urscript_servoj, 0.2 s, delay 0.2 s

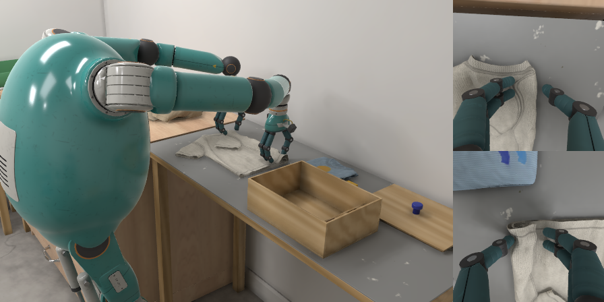R joints 82 27 -74 52 83 -80 -139, 581 -105 26, 1 -1 -100, -100 -1 -1, 46, tips 0 -32 145, 12 31 146, -12 31 146. L joints 81 33 -74 50 -94 79 33, 598 174 30, 1 0 -100, 100 0 1, 44, tips 0 31 145, 12 -30 147, -12 -30 147. Torso joints 487. Base. Camera -423 -1204 677, 54 74 -40, 81 -59 1
servoj([1.4363, 0.4698, -1.2925, 0.9042, 1.4491, -1.4001, -2.4340]) # right
rq_move(161) # right
set_thumb([0.000, -0.032, 0.145]) # right
set_index([0.012, 0.031, 0.146]) # right
set_middle([-0.012, 0.031, 0.146]) # right
servoj([1.4194, 0.5763, -1.2979, 0.8722, -1.6487, 1.3860, 0.5787]) # left
rq_move(166) # left
set_thumb([0.000, 0.031, 0.145]) # left
set_index([0.012, -0.030, 0.147]) # left
set_middle([-0.012, -0.030, 0.147]) # left
set_torso([0.487])
set_base([0.000, 0.000, 0.0000])

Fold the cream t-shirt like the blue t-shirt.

servoj([1.4351, 0.4682, -1.2930, 0.9024, 1.4477, -1.3982, -2.4342]) # right
rq_move(163) # right
servoj([1.4265, 0.5587, -1.2966, 0.8302, -1.6460, 1.3876, 0.5551]) # left
rq_move(169) # left
set_thumb([0.000, 0.031, 0.146]) # left
set_base([0.000, 0.000, -0.0001])
